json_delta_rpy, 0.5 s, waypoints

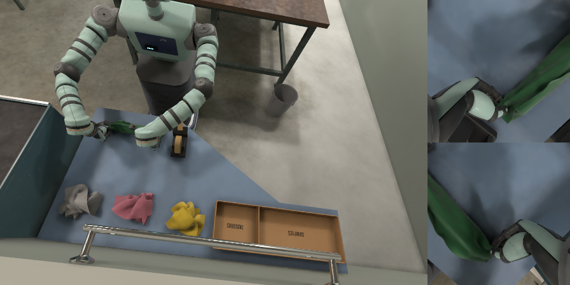R 558 -156 29, -82 0 -57, 57 0 -82, 0, tips 13 35 104, 18 45 105, 3 44 104. L 562 75 30, -82 3 -57, -57 0 82, 1, tips 13 -34 103, 17 -48 104, 3 -47 104. Base. Camera 961 297 875, -44 5 -90, -12 99 11

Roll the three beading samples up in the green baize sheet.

{"right": {"position": {"x": 7.9, "y": 0.2, "z": -3.0}, "rotation": {"roll": -0.1, "pitch": -7.4, "yaw": 0.1}, "thumb": {"thumb_x": 1.4, "thumb_y": 8.5, "thumb_z": -3.2}, "index": {"index_x": -1.2, "index_y": -7.8, "index_z": -3.3}, "middle": {"middle_x": 0.1, "middle_y": -0.8, "middle_z": -0.6}}, "left": {"position": {"x": 10.2, "y": 0.3, "z": -2.9}, "rotation": {"roll": 0.2, "pitch": -7.1, "yaw": 0.0}, "grip": 0.00, "thumb": {"thumb_x": 0.9, "thumb_y": -6.9, "thumb_z": -2.4}, "index": {"index_x": 0.5, "index_y": 4.3, "index_z": -1.0}, "middle": {"middle_x": 0.1, "middle_y": 1.5, "middle_z": -0.6}}}
